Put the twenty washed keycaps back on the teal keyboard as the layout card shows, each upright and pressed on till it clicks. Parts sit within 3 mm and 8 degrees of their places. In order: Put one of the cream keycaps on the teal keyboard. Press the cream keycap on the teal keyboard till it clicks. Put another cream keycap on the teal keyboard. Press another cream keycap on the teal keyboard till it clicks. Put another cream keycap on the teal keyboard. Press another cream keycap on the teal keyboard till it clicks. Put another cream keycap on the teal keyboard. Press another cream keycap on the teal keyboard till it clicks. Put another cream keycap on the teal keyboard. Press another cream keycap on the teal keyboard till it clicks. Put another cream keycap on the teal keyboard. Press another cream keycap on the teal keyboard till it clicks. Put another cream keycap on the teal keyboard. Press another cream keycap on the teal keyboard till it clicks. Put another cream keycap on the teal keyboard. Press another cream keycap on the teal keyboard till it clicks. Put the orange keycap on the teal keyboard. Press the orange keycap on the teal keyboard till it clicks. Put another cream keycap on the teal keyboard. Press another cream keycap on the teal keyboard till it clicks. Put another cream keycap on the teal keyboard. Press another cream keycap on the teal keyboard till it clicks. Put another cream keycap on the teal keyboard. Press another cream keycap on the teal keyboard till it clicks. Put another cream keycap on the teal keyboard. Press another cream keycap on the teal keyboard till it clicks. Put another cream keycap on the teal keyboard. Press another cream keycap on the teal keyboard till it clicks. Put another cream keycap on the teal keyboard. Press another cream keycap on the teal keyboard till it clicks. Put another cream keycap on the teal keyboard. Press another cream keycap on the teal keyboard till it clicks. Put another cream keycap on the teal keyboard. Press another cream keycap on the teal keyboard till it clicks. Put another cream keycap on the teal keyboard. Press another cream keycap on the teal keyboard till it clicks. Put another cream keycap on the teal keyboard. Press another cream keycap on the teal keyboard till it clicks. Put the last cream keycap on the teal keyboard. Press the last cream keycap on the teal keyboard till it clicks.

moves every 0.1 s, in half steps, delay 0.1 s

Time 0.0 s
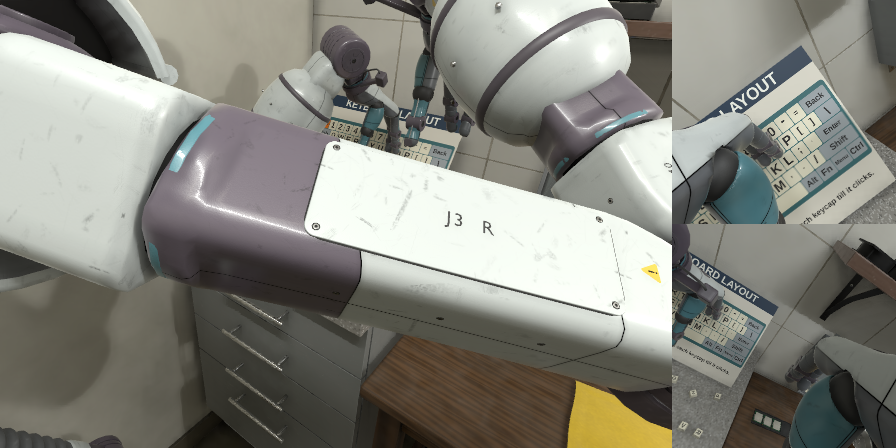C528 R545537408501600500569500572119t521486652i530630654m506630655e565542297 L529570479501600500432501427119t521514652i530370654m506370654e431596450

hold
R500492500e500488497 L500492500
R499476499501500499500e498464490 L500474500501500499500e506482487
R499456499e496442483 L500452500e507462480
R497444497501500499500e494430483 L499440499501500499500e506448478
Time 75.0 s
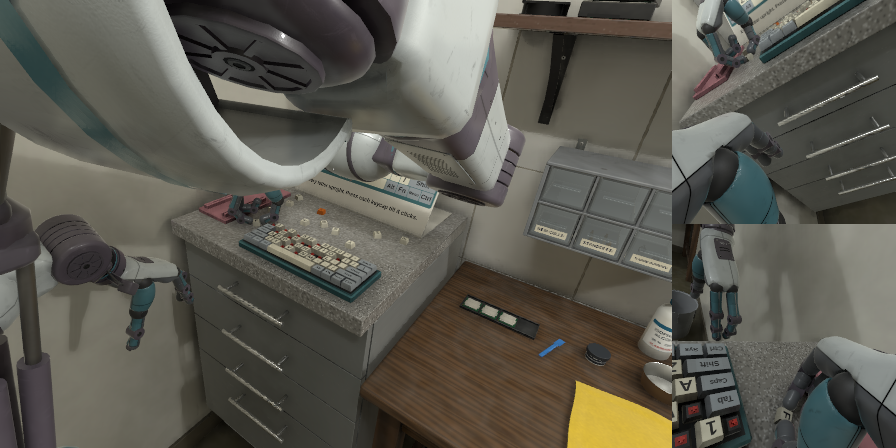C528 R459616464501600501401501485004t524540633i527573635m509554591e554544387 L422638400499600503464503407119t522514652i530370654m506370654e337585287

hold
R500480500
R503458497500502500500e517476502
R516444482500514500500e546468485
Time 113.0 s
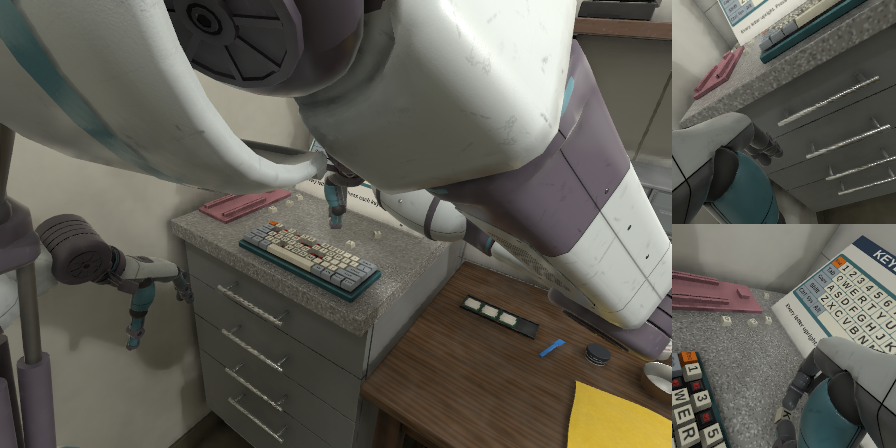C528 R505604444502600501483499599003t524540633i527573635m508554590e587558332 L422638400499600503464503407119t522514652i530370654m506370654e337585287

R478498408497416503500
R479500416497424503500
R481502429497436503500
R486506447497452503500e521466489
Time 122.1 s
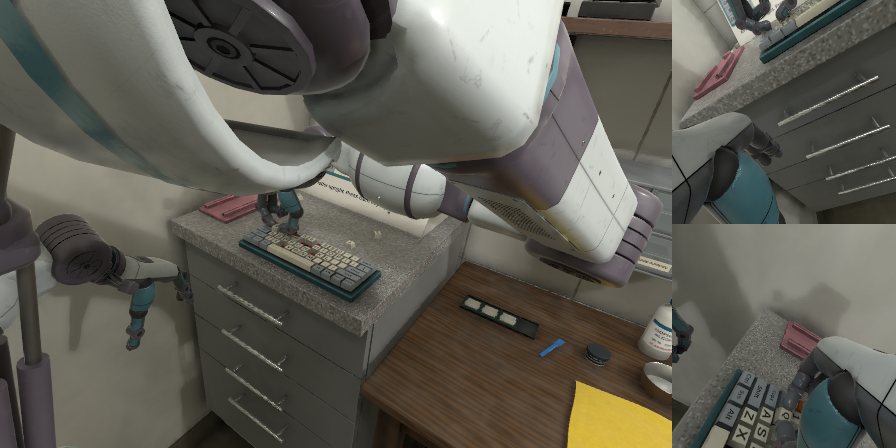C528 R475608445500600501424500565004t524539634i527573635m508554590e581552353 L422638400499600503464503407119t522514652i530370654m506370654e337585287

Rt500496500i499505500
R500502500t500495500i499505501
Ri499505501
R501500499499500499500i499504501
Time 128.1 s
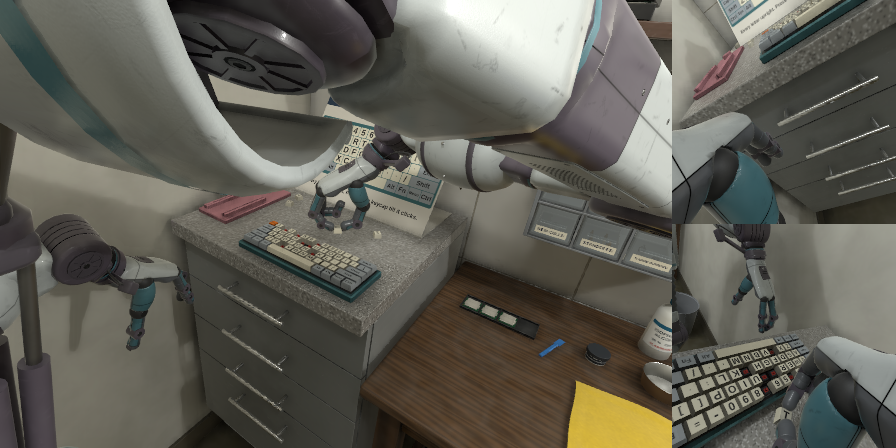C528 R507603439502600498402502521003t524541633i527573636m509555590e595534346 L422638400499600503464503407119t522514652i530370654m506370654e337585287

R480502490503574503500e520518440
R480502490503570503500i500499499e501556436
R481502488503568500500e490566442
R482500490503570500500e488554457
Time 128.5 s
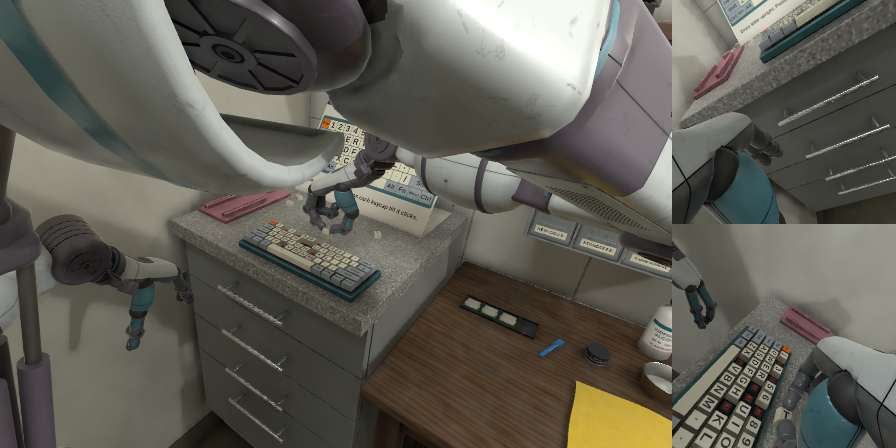C528 R503604437500600499427501568003t524541633i527573635m509555590e596543335 L422638400499600503464503407119t522514652i530370654m506370654e337585287

R481500491503570500500
R481504491501572499500
R481502491503578497500
R477502490503584497500
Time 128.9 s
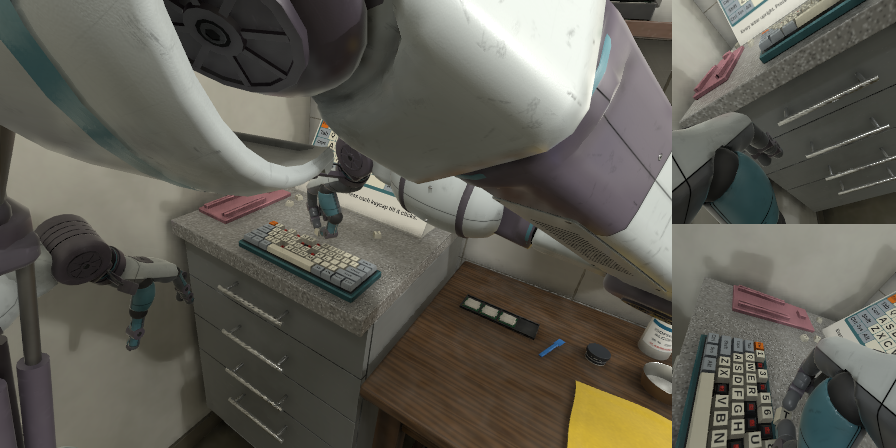C528 R499604435499600499474500596003t524541633i527573635m509555590e590554330 L422638400499600503464503407119t522514652i530370654m506370654e337585287

R475502488501590496500
R473500489501592496500e416582542
R474500490503586494500e418564555
R478502491501574493500e419554554
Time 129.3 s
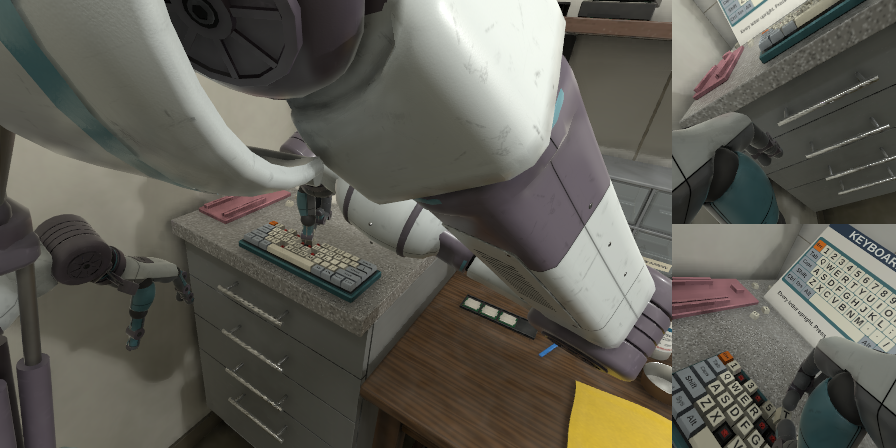C528 R493603433498600501539499592003t524541633i527573635m509555590e575571337 L422638400499600503464503407119t522514652i530370654m506370654e337585287

R484508494500554494500
R488512495498534496500
R496510496498516496500
hold
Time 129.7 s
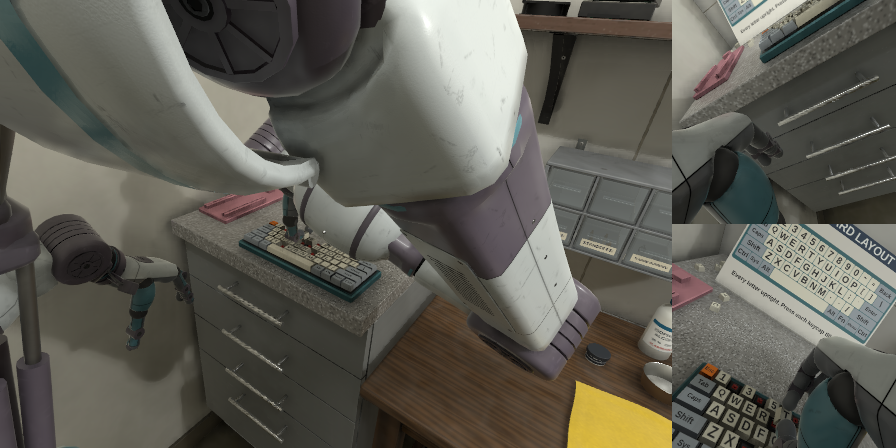C528 R491605432500600502563499577003t524541633i527573635m509555590e564578342 L422638400499600503464503407119t522514652i530370654m506370654e337585287

hold
R500502500499500499500
R499510499499504499500
R497516497500508500500t500499500i500501500
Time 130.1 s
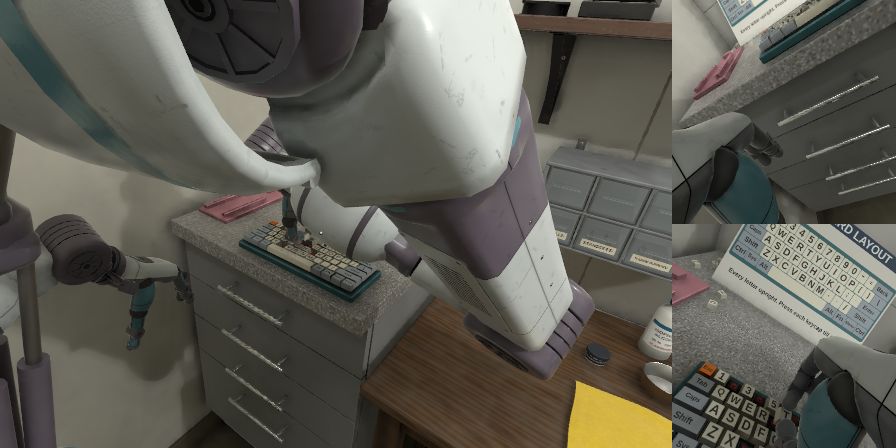C528 R491606431501600501564499577003t524541633i527573635m509555590e563578342 L422638400499600503464503407119t522514652i530370654m506370654e337585287

R499516499500506500500
R500510500i500501500
Rt500498500i500501500
R500502500t500497500i499504500
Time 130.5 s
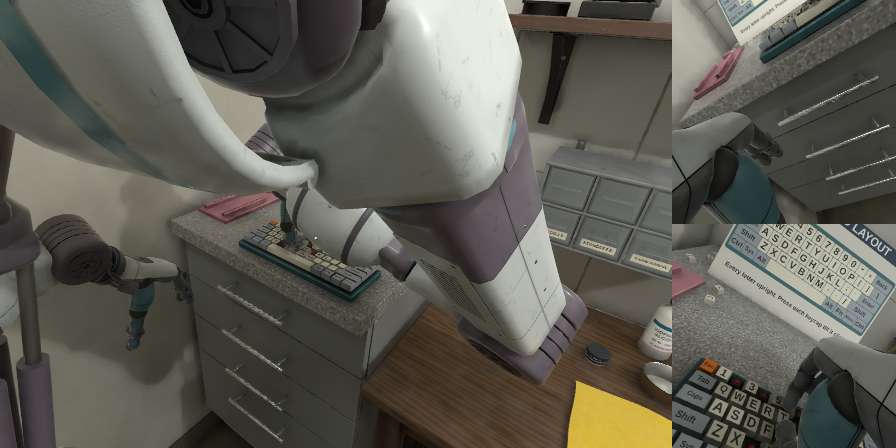C528 R491608431501600501566499575004t524540633i527574635m509555590e562580341 L422638400499600503464503407119t522514652i530370654m506370654e337585287

Ri499506500
R500502500i499506500
Ri499505501
hold
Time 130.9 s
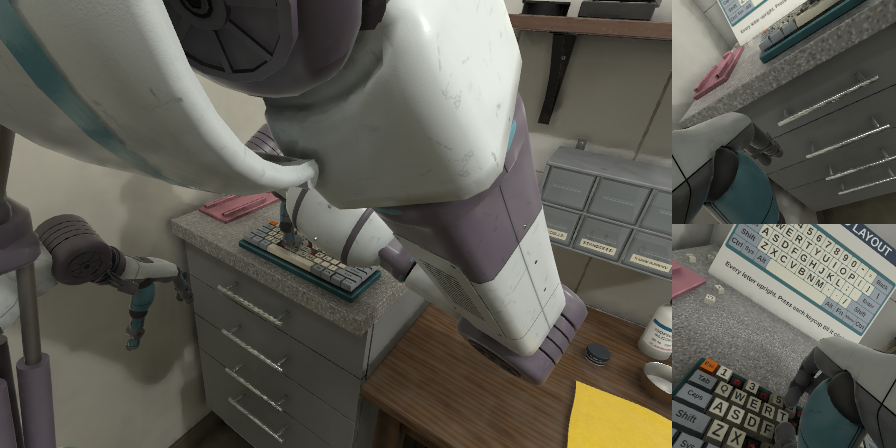C528 R491608431501600501566499575009t524537633i526580635m509555590e562580341 L422638400499600503464503407119t522514652i530370654m506370654e337585287

R500500500499500501500i500501501
R495494493493500505500
R489488485489500509500
R486490482486500512500i500499500m500500501
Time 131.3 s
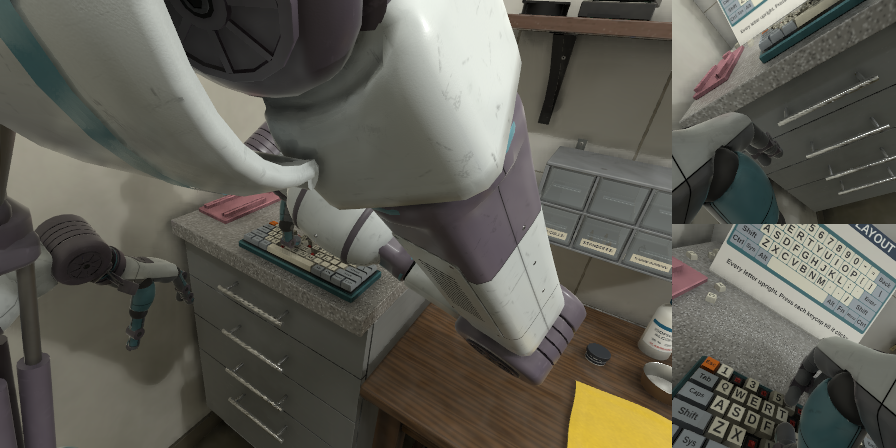C528 R490607430497600497566504575010t523537633i526581636m509555590e561580342 L422638400499600503464503407119t522514652i530370654m506370654e337585287

R485496484486500512500i500498500m500500502e496504502
R491504489490500508500
R497510497t501501500m500500502
R500514500
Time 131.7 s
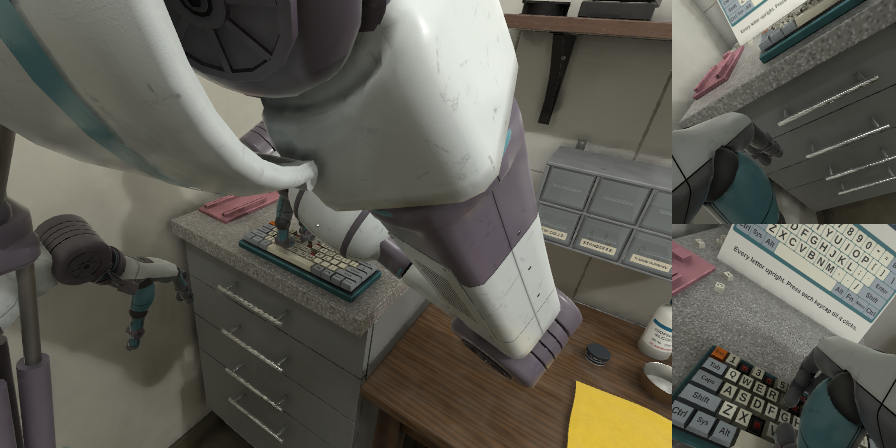C528 R487607427492599490566513574009t524537633i526579635m509554592e561581341 L422638400499600503464503407119t522514652i530370654m506370654e337585287

R499518499500500500500
R499516499
hold
hold
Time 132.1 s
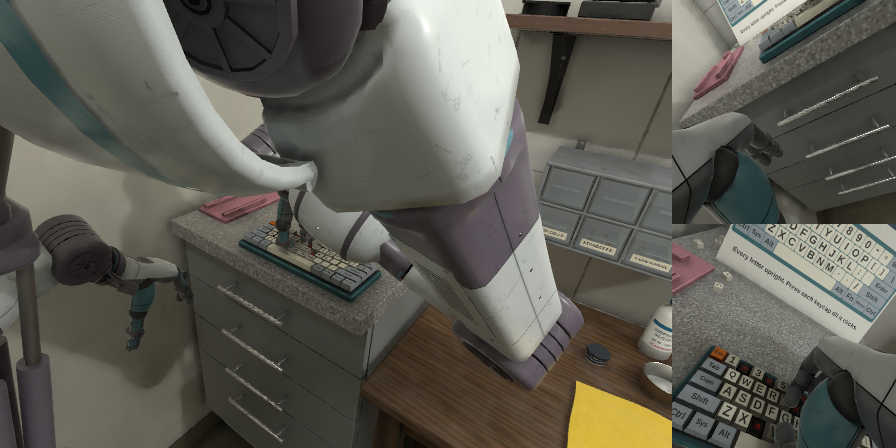C528 R488608427492599492566512574008t524538633i526577633m509554592e561581341 L422638400499600503464502407119t522514652i530370654m506370654e337585287

Ri499502503
R497510497i499503503
R497496497503500497500
R500480500508502491500i499503503
R525468514507512493500
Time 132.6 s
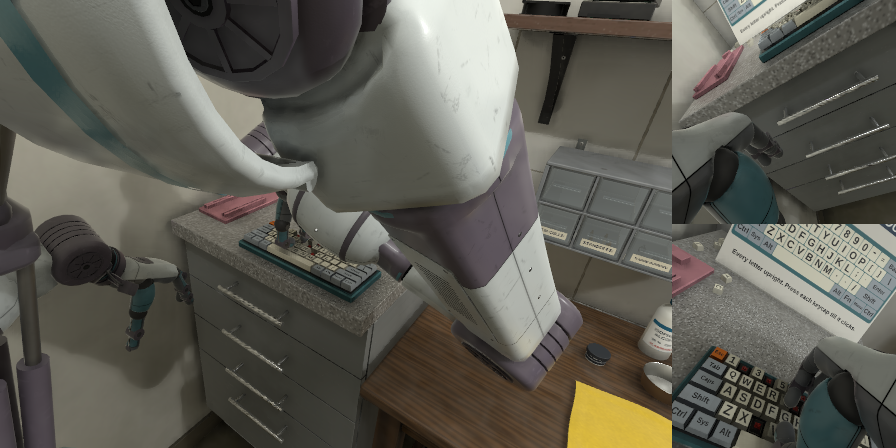C528 R488606427495600495567507574009t524538633i526580636m509554593e561581341 L422638400499600503464502407119t522514652i530370654m506370654e337585287

R554468533504524496500i500499500e507484519
R577484549501536496500i501499499e531456534
R592496556501542496500e556420551
R604498564501548496500i500499499e565400556
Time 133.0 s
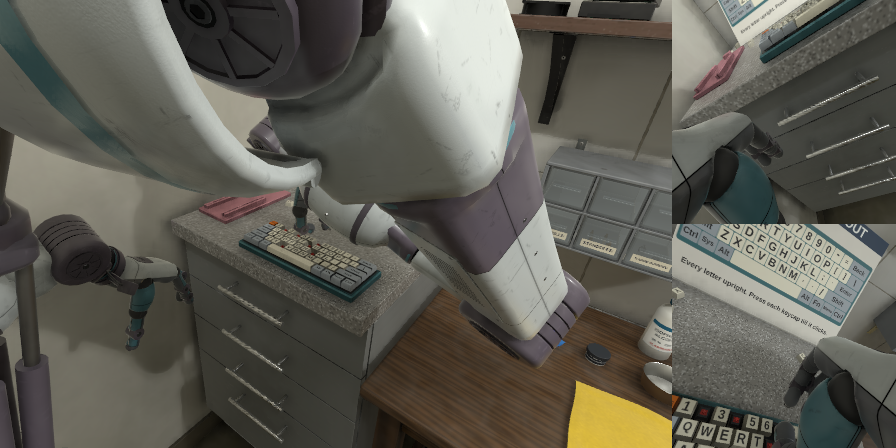C528 R503602437497600499583503555009t524538633i526579636m509554593e567571349 L422638400499600503464503407119t522514652i530370654m506370654e337585287

R611502568501552496500e555402555
R608502565501550496500e536420546
R596508558501546496500e519446536
R574512546501536496500e509462529
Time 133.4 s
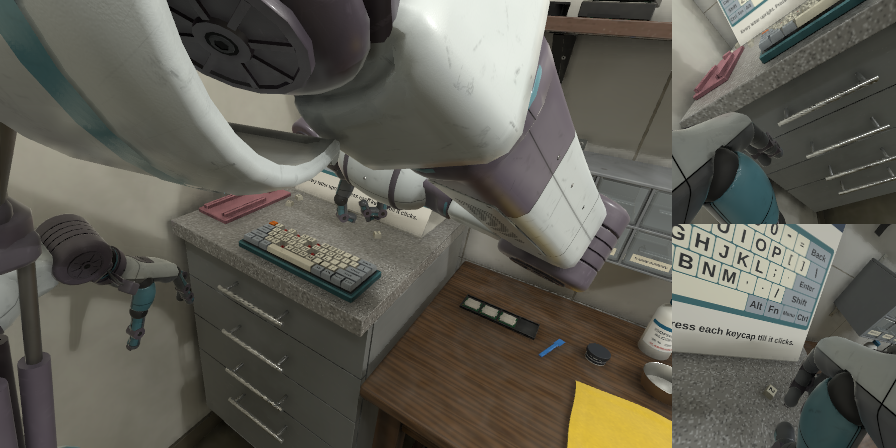C528 R527603451499600500598501521009t524538633i526579636m509554593e576554359 L422638400499600503464503407119t522514652i530370654m506370654e337585287

R550514532500524497500e504478520
R528508517501512499500e499490510
R509506505501504499500
hold
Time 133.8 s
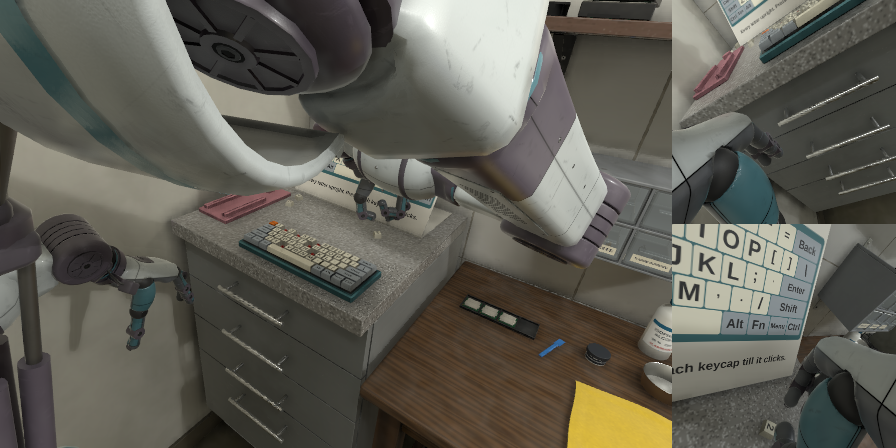C528 R534605455500600501600500509009t524538633i526579636m509554593e576551361 L422638400499600503464503407119t522514652i530370654m506370654e337585287

hold
hold
hold
R501536499
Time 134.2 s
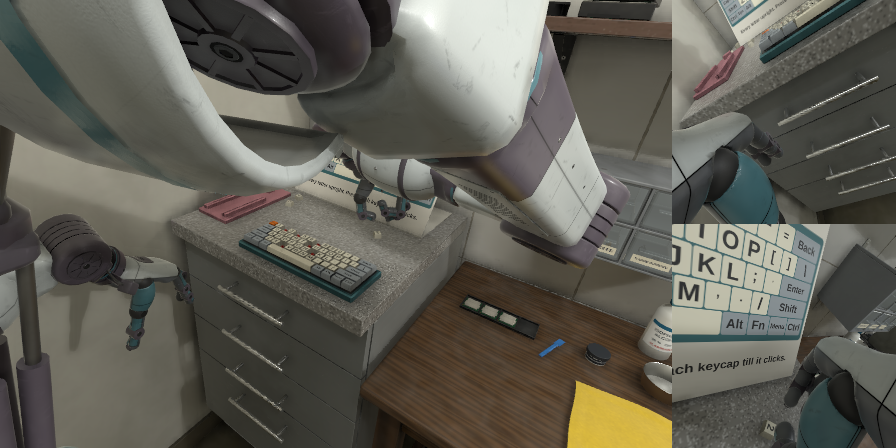C528 R534605455501600501600499509009t524538633i526579636m509554593e576551361 L422638400499600503464503407119t522514652i530370654m506370654e337585287

R501566499t500501500i501498500
R499558499t500504500i501495500
R499526501i501495500
Rt500504500i500495500
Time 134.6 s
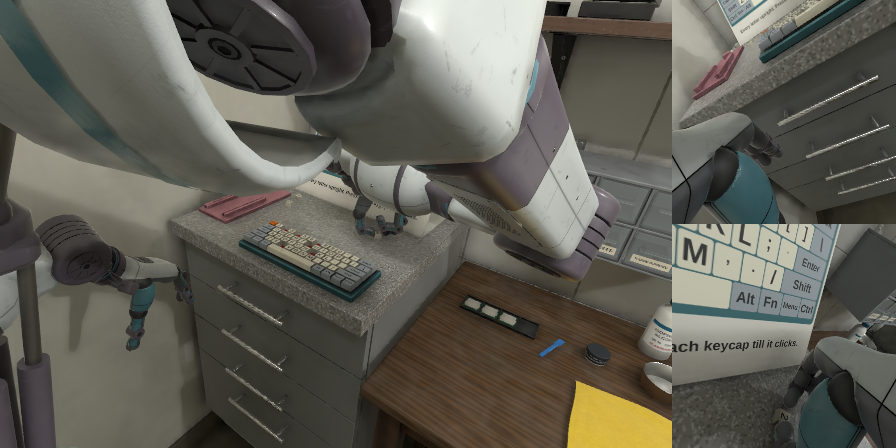C528 R534615455501600501600499509004t524540633i527575636m509554593e574556360 L422638400499600503464503407119t522514652i530370654m506370654e337585287

Rt499503500i500495500
Rt500498499i500499499
Rm500500499
Ri500500499m500500498
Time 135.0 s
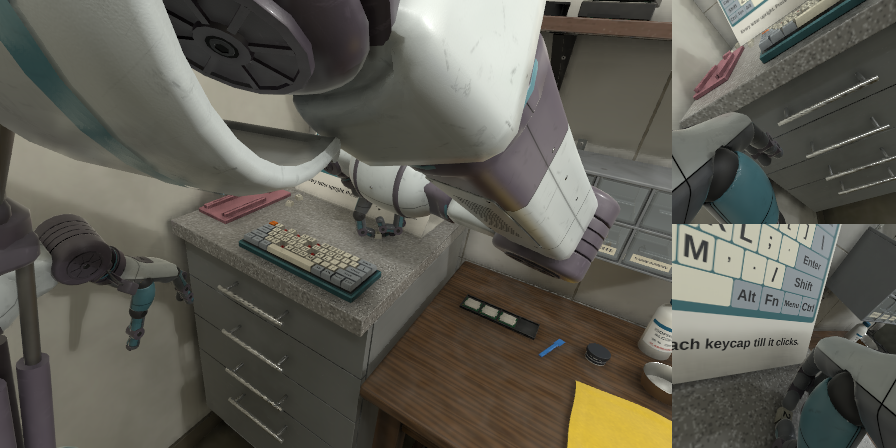C528 R534615455501600501600499509004t524540633i527573635m509554592e574556360 L422638400499600503464503407119t522514652i530370654m506370654e337585287

Rt500501500i500499500
hold
Rm500500499
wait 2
R501480501e506486505
R497458500500496500500
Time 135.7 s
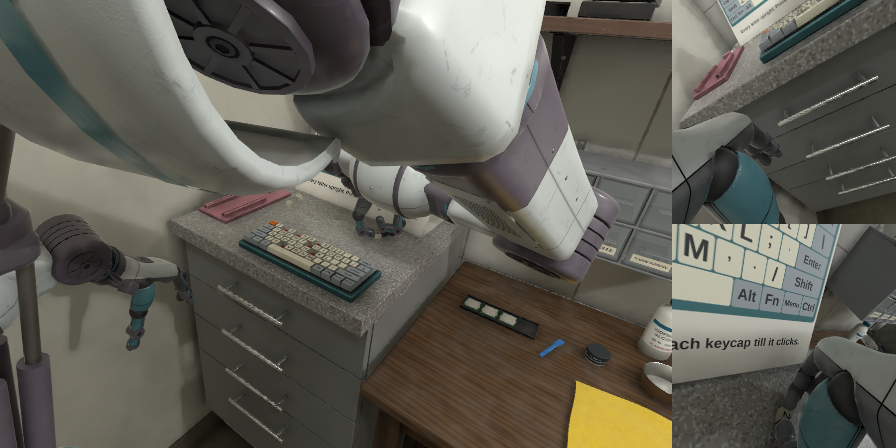C528 R534615455501600501600499509004t524540633i527573635m509555590e574555360 L422638400499600503464503407119t522514652i530370654m506370654e337585287

R483444498500478500500
R464452492499456501500
R447466493499432501500e538464485
R431490489499414501500e540462480
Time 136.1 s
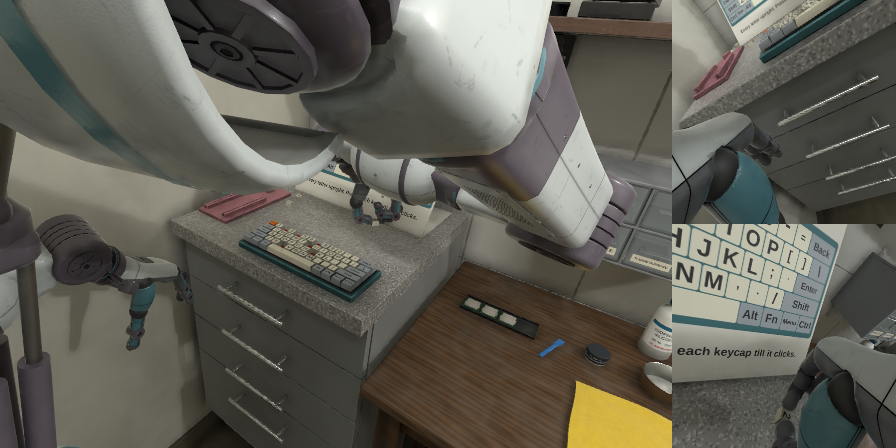C528 R528604455501600501595499532003t524540633i527573635m509555590e580548359 L422638400499600503464503407119t522514652i530370654m506370654e337585287

R426500487499408501500e541466472
R424500488500406503500e538468470
R424498488500406503500e535466473
R424500488499406504500e533466476
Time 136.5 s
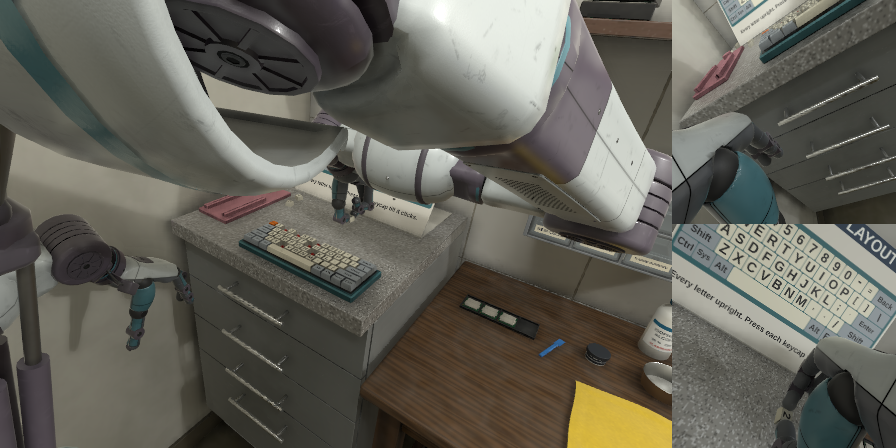C528 R512604452502600500552499585003t524540633i527573635m509555590e587541355 L422638400499600503464503407119t522514652i530370654m506370654e337585287

R424500488500404506500e527464482
R424500488500404506500e522462493
R426500490500406506500e513456509
R426500490500408506500e506452527
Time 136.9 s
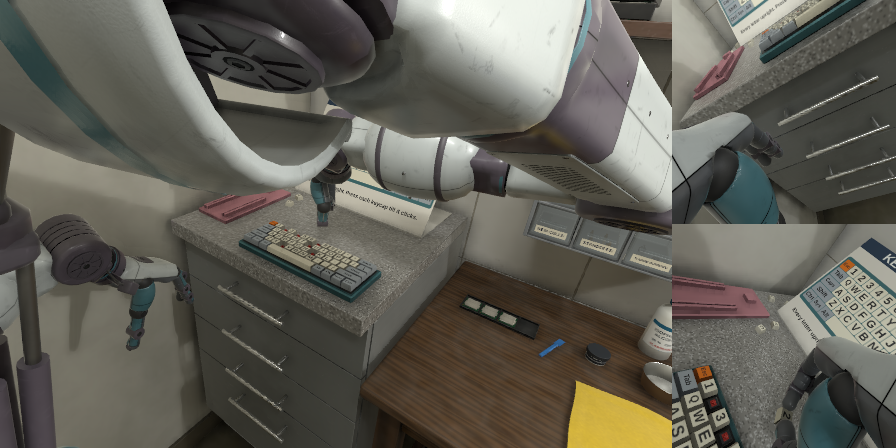C528 R496604449503600500483500598003t524540633i527573635m509555590e591532355 L422638400499600503464503407119t522514652i530370654m506370654e337585287

R433498491500416506500e498450536
R443500492499428504500
R459502498499446504500
R472510499499464504500
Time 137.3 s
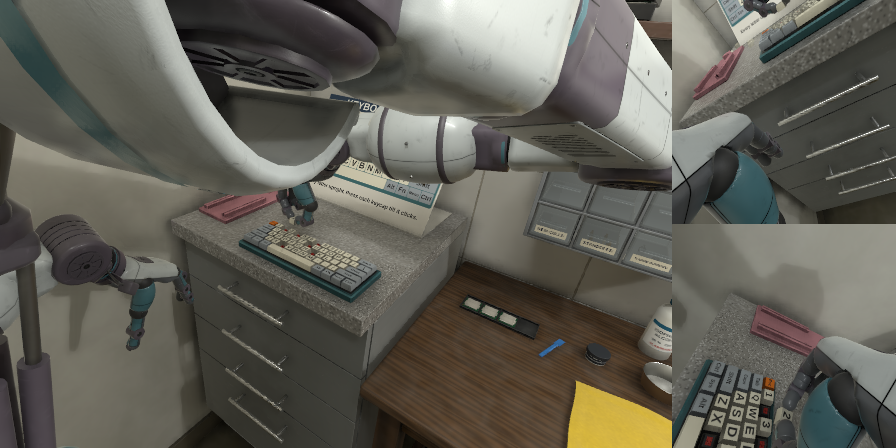C528 R482604447502600502431500572003t524540633i527573635m509555590e589523363 L422638400499600503464503407119t522514652i530370654m506370654e337585287

R487510499500482503500
hold
R501500499499500501500
hold
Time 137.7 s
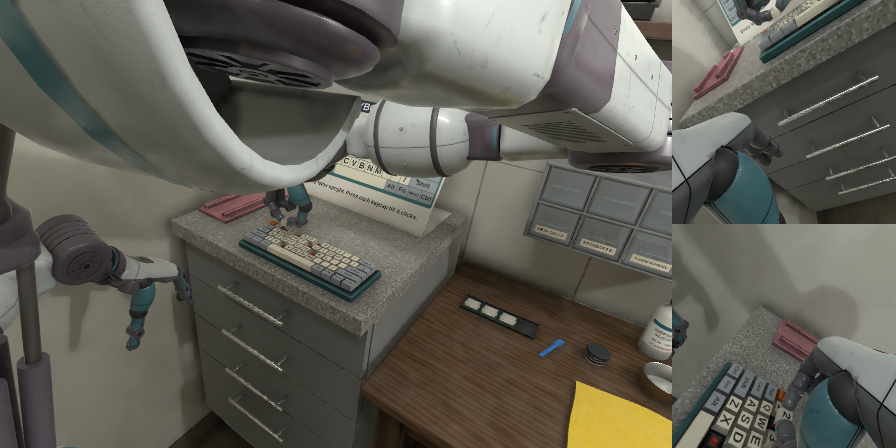C528 R480605447501600502423500564003t524540633i527573635m509555590e588522365 L422638400499600503464503407119t522514652i530370654m506370654e337585287

hold
R499510499500502500500
R499518499500504500500
R500516500t500499500i500501500
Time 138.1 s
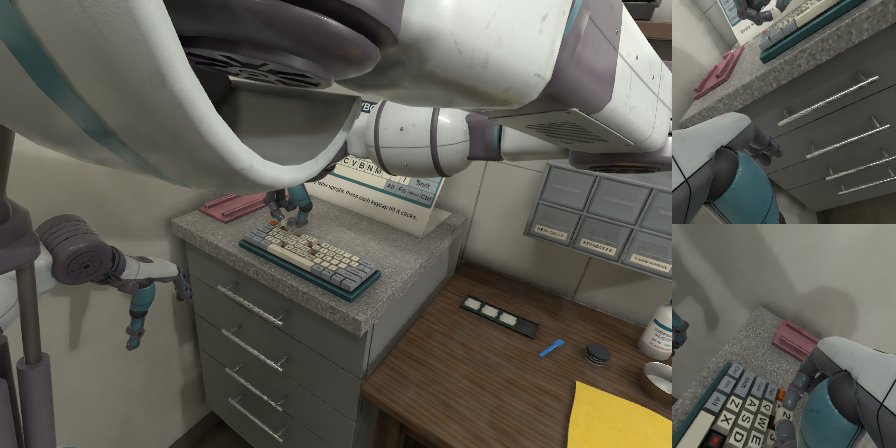C528 R479607447501600501424500564003t524540633i527573635m509555590e588524364 L422638400499600503464503407119t522514652i530370654m506370654e337585287

R501508501
Rt500498500i500502500
hold
R500502500t500497500i499504500
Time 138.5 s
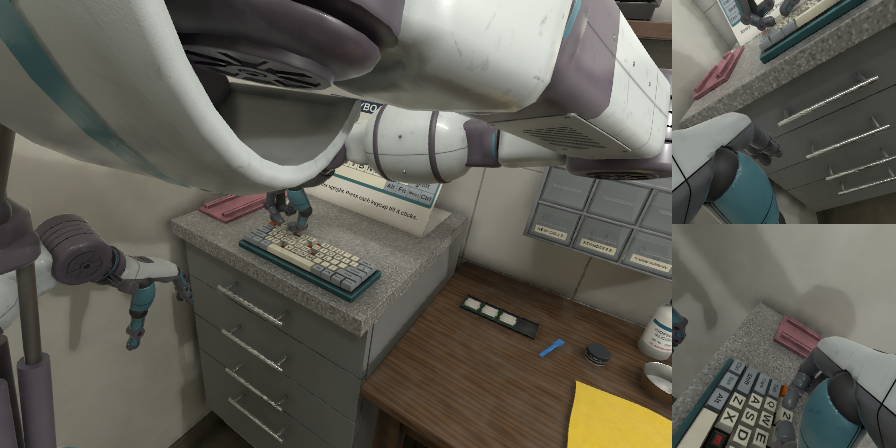C528 R480608447501600501424500565005t524539633i527574635m509555590e588524364 L422638400499600503464503407119t522514652i530370654m506370654e337585287

Rt500498500i499505501
R500502500t500499500
Ri499504501
R501500499499500499500
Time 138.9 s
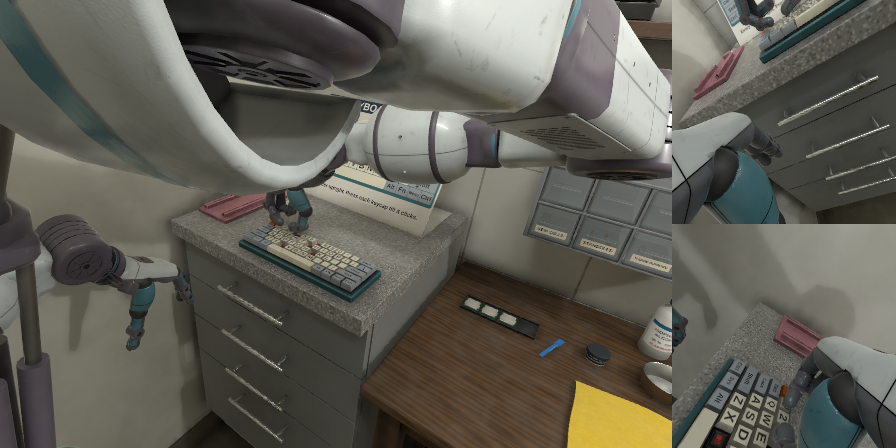C528 R480608447501600502424499565009t524537633i526577635m509555590e588524364 L422638400499600503464503407119t522514652i530370654m506370654e337585287

R508494494494500495500
R515488489491500489500e501470514
R519490488488500486500m500500501
R518496489488500486500m500500502
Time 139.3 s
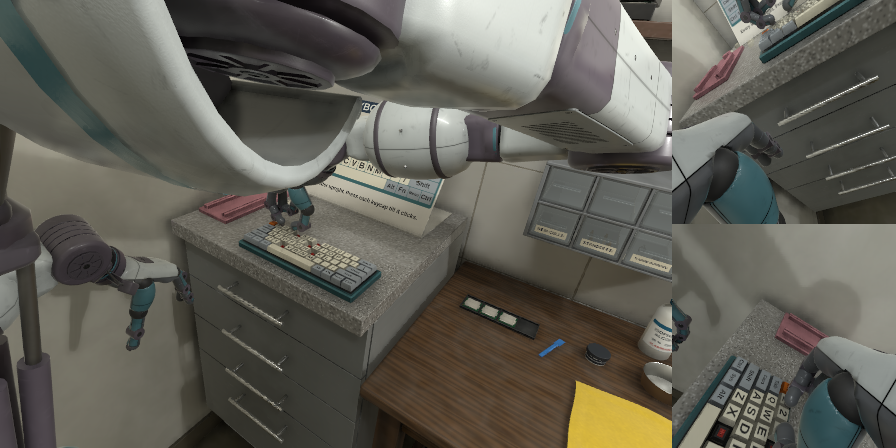C528 R482607445506600497424506565010t524537633i526580635m509555590e588520366 L422638400499600503464503407119t522514652i530370654m506370654e337585287

R510506492492500490500t500501500i500499500
R503512497m500500502
R500514500
R501518499
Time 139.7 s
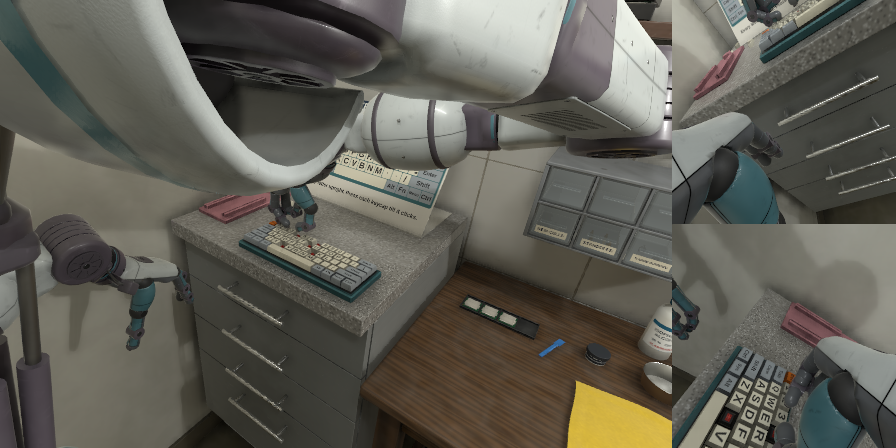C528 R484607444511599493425513565009t524537633i526579635m509554592e587519368 L422638400499600503464503407119t522514652i530370654m506370654e337585287

hold
R503514497
Ri499502502
Ri499502503
R504510496
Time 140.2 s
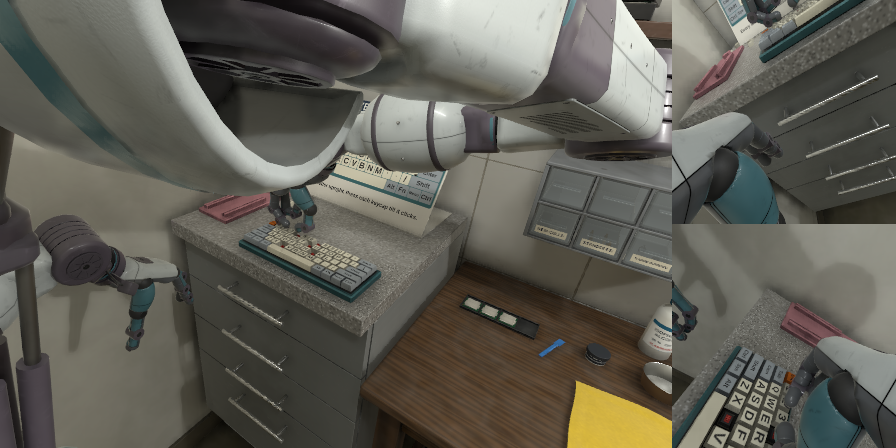C528 R484608444510599493425512565008t524538633i526578633m509554593e587520368 L422638400499600503464502407119t522514652i530370654m506370654e337585287

R503496497i499503504
R501480501
R496470529500494500500
R490468561503486503500i500499499
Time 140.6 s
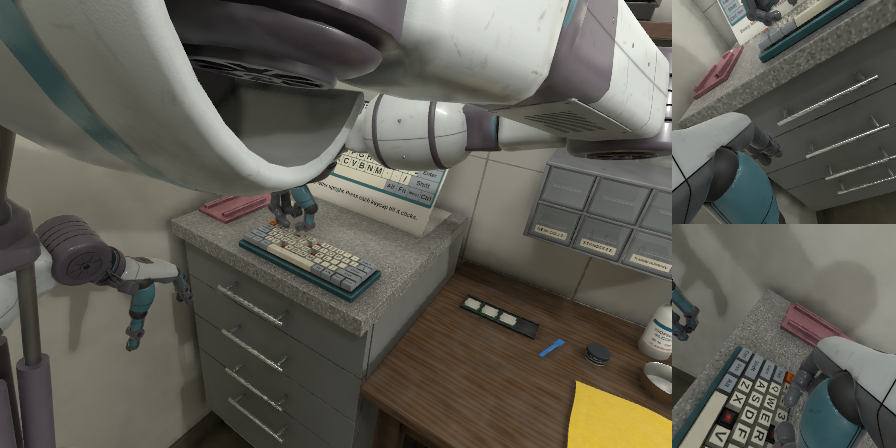C528 R484605445511599493425513564009t524538633i526580637m509554593e587518369 L422638400499600503464503407119t522514652i530370654m506370654e337585287

R484484596503480506500e459488552
R482496618505476507500i500499498e444502562
R481500628506474508500e434520564
R481504626505474510500e427534560
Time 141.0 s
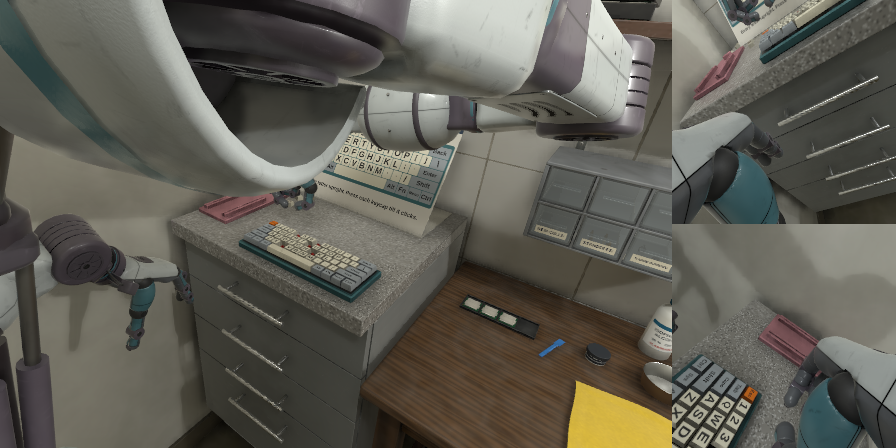C528 R481602467508600497415508551009t524538633i526579636m509554593e575518381 L422638400499600503464503407119t522514652i530370654m506370654e337585287

R483506614506478508500e423538555
R485510597506480508500e424536548
R489516571504486504500
R494516546503492503500
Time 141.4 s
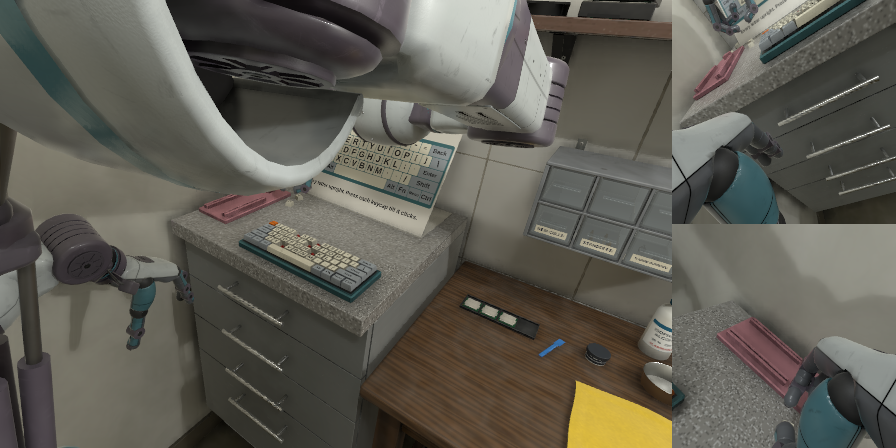C528 R477603490501600500407501537009t524538633i526579635m509554593e559526392 L422638400499600503464503407119t522514652i530370654m506370654e337585287

R497510521
R500506506503498500500
R501502499
hold
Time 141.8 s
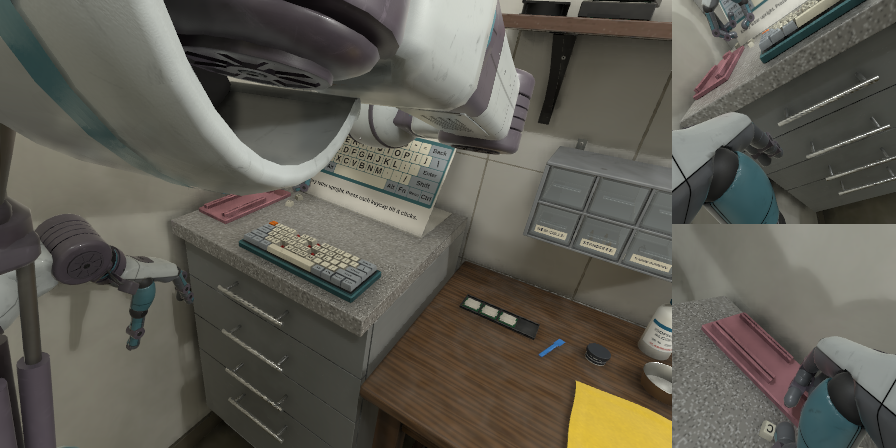C528 R476605495500600501406500534009t524538633i526579635m509554593e556527394 L422638400499600503464503407119t522514652i530370654m506370654e337585287

R499506499
R500536500500504500500
R500564500t500501500i500498500
R499556499500502500500t500504500i501495500
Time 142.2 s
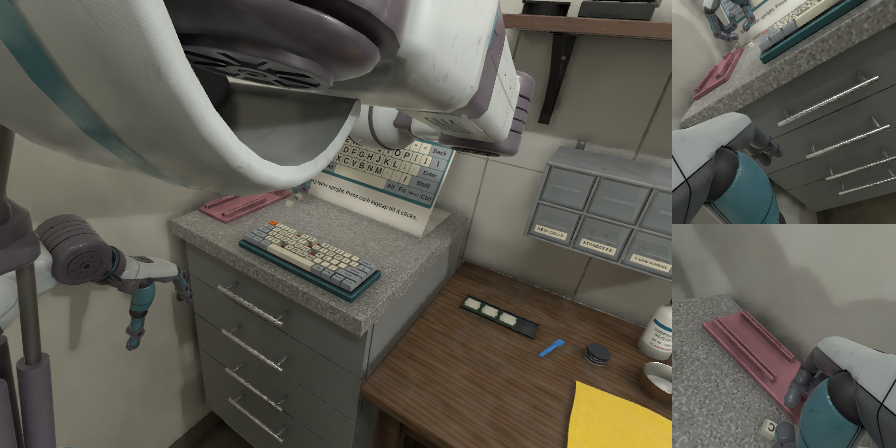C528 R476610495501600501406500535009t524538633i526579635m509554593e555532393 L422638400499600503464503407119t522514652i530370654m506370654e337585287

R500526500e494506500
Rt500504500i500496501e499496501
Rt500503500i500496500
Ri500495500
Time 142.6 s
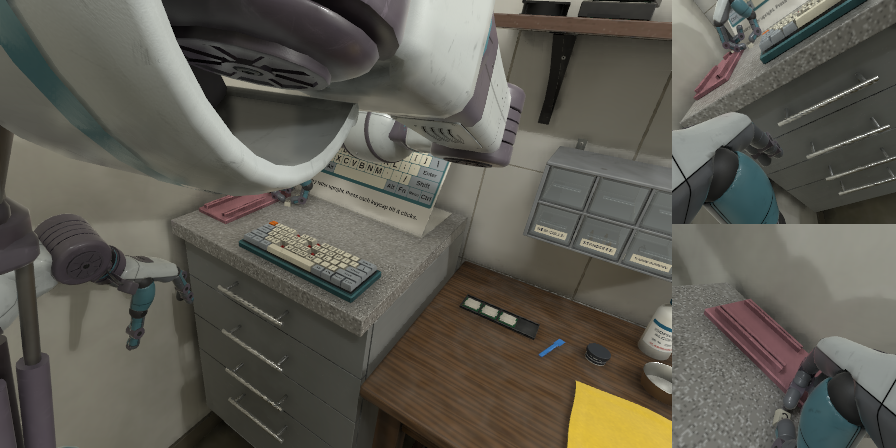C528 R475614495500600502406499535003t524542633i526576635m509554593e554532393 L422638400499600503464503407119t522514652i530370654m506370654e337585287

Rt500503500i501495500
Rt500503500i501495500
Rt500499499i500499499
Rt500499499m500500498
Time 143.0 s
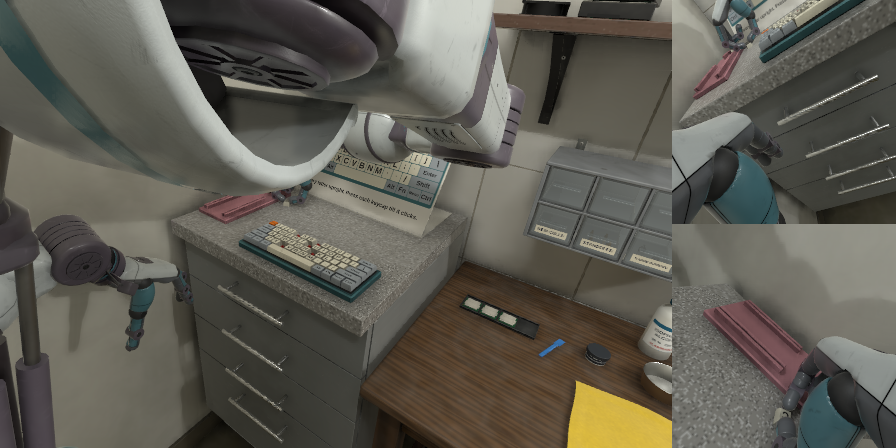C528 R475614495499600502407499535001t524544634i527575636m509554593e554533393 L422638400499600503464503407119t522514652i530370654m506370654e337585287

hold
Rt500501500i500498500m500500498
Rt500501500
Rm500500499
hold
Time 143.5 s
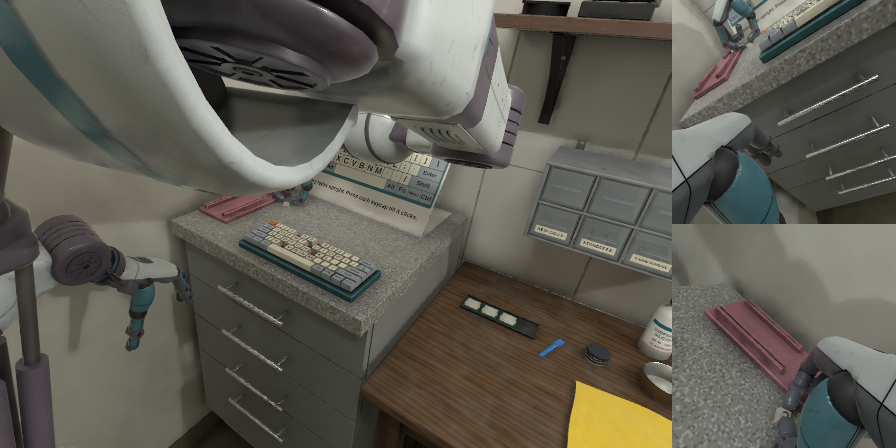C528 R475614495499600502407499535001t524543633i526575635m509555590e554533393 L422638400499600503464503407119t522514652i530370654m506370654e337585287

hold
Rt500499500i500499500
R506508500t500496500i500501500m500500502
R506500500t500494501i500503500
R506488500i500503500m500500502
R507468501503502506500t500497500i500503500m500500501
R507454501506502517500i500501500m500500501
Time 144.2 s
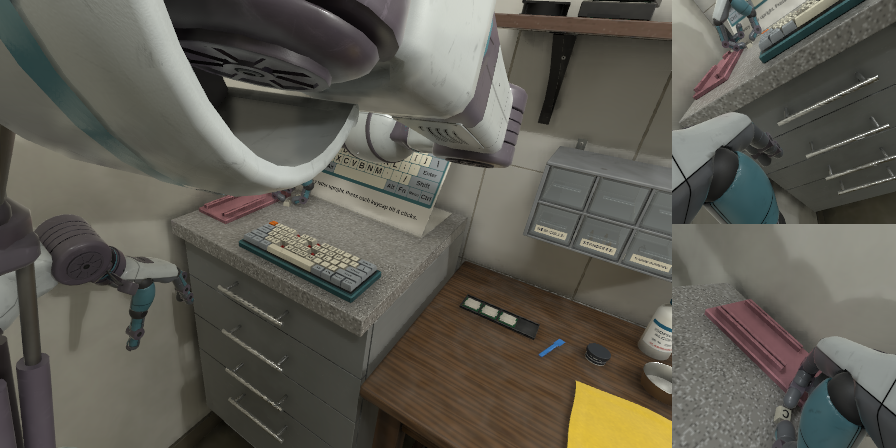C528 R476612495500600502407499536008t524538634i526578635m509554592e557532392 L422638400499600503464503407119t522514652i530370654m506370654e337585287

R508468497506500517500
R507486498505500513500
R503496500502500507500
R501502501500500503500
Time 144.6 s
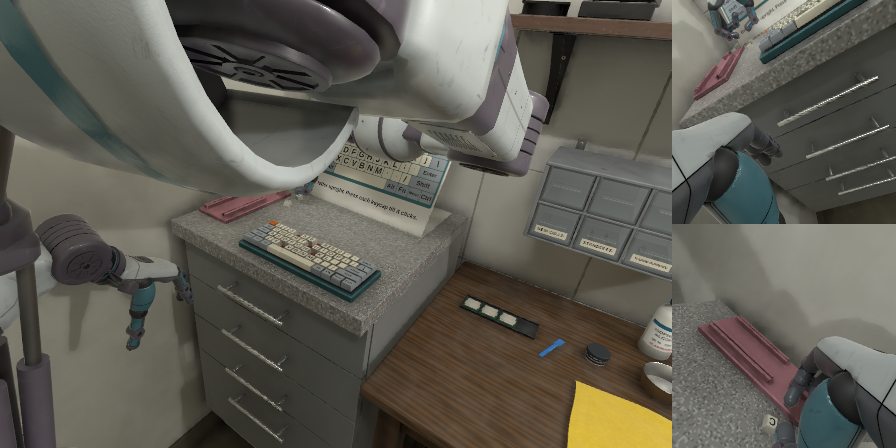C528 R477606495489599507407488536009t524537633i526579635m509554593e560534388 L422638400499600503464503407119t522514652i530370654m506370654e337585287

hold
hold
R491504498502492507500
R486512498503486511500
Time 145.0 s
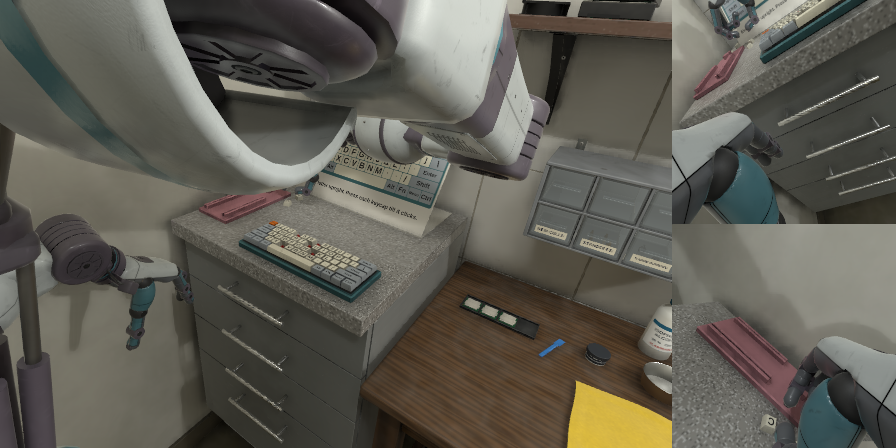C528 R477606495488599507407486535009t524537633i526579635m509554593e560536388 L422638400499600503464503407119t522514652i530370654m506370654e337585287

R489536498503490508500
R496548502t500502500i500498500e480526501
R497540500t500505500i500495500e485516502
R500520500500500500500t500505500i500495500e493508502
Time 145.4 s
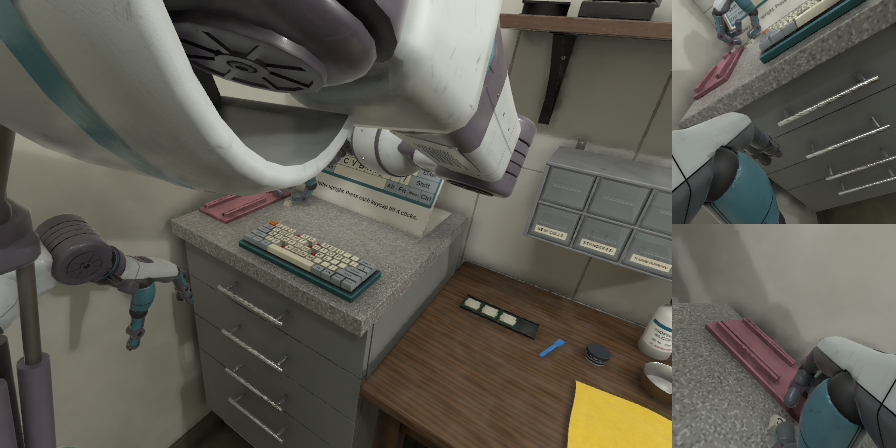C528 R475613495483598507406481529008t524538633i526578635m509554593e556541387 L422638400499600503464503407119t522514652i530370654m506370654e337585287

Ri500495500
Rt500502500
Rt500498500i500499499
Rm500500499
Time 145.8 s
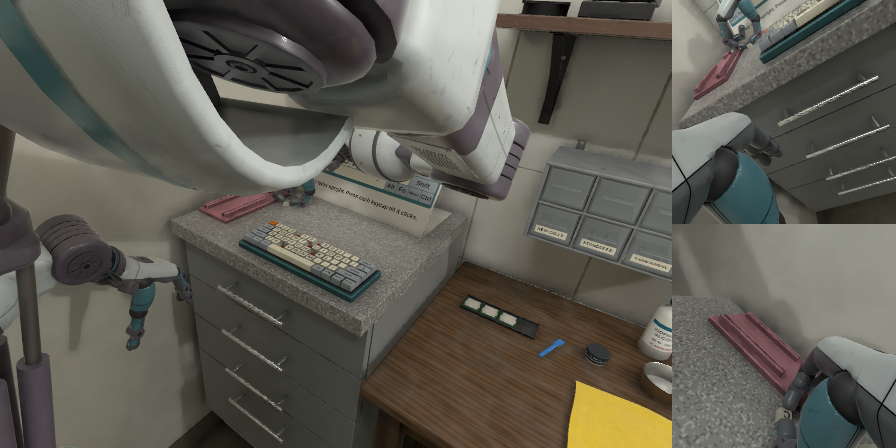C528 R475615495482598507406481529002t524542633i527574636m509554593e555542387 L422638400499600503464503407119t522514652i530370654m506370654e337585287

Rm500500498
Rt500501500i500498500
Rm500500498
Rt500502500i500500501m500500502
Rm500500501
